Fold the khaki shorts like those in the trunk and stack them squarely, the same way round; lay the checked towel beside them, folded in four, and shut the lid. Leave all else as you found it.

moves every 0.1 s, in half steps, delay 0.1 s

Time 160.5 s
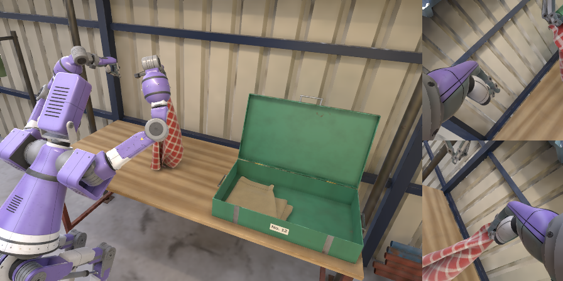C529 R438603581523588541477464591000t515545622i521554624m504554624r488551622e446628498 L373603611523588541435545438000t514450617i526450626m503453625r487449622e293625577

hold
Li501500500
hold
hold
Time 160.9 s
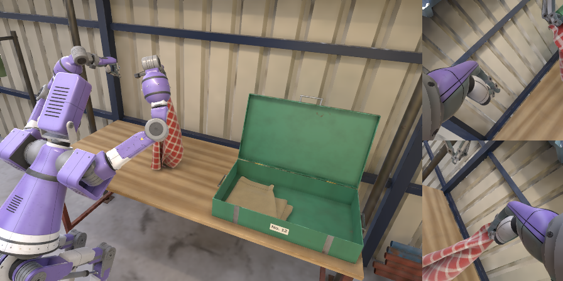C529 R438603581523588541477464591000t515545622i521554624m504554624r488551622e446628498 L373603611523588541435545438000t514450617i526450626m503453625r487449622e293625577

hold
hold
Li499500500
hold
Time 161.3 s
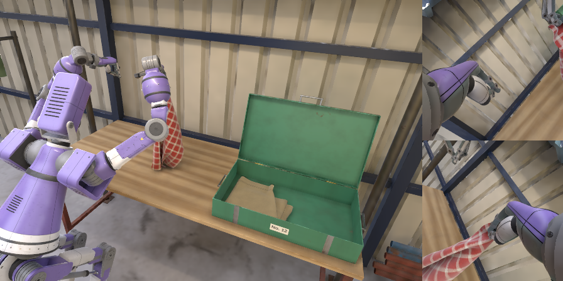C529 R438603581523588541477464591000t515545622i521554624m504554624r488551622e446628498 L373603611523588541435545438000t514450617i527450626m503453625r487449622e293625577

hold
hold
hold
hold
hold
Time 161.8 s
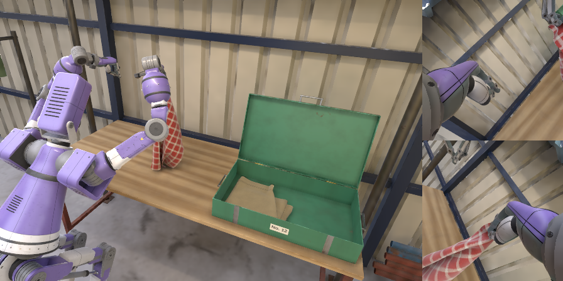C529 R438603581523588541477464591000t515545622i521554624m504554624r488551622e446628498 L373603611523588541435545438000t514450617i526450626m503453625r487449622e293625577

Lm501498501
Lm501498500
hold
Li501500500
L499514498498500499500t495508502i501496501m500495501r500497500
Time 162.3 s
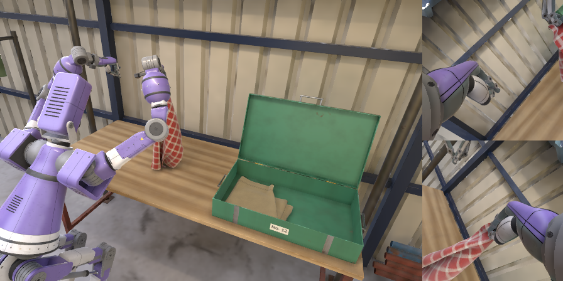C529 R438603581523588541477464591000t515545622i521554624m504554624r488551622e446628498 L373603611523588541435545438000t515450617i526450626m504452624r487449622e293625577

L501534496493500498500t494520503i501488502m500490501r500491500
L502558493489500497500t494530503i500479503m499478502r500479501
L506578490484500494500t494530503i501478503m499480502r501484500
L508586490481500493500t499517501i500483501m500484500
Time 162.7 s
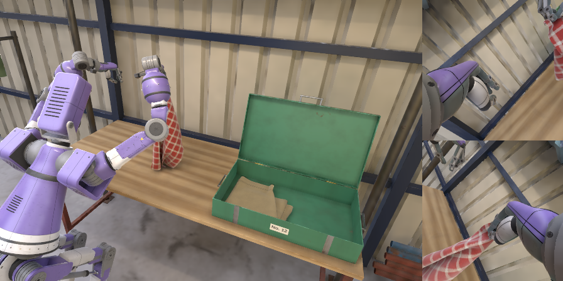C529 R438603581523588541477464590000t515545622i521554624m504554624r488551622e446628498 L373613609525590535437543436019t510471620i526437629m504437625r487434623e291629579

L507590488479498493500t502507502i499490500r500494499e478548517
L508590485479498493500t502502502i498493499e481544514
L510586485479500493500t502500502i498494499e485546512
L513586486479500493500t502499501i498494498e489548511
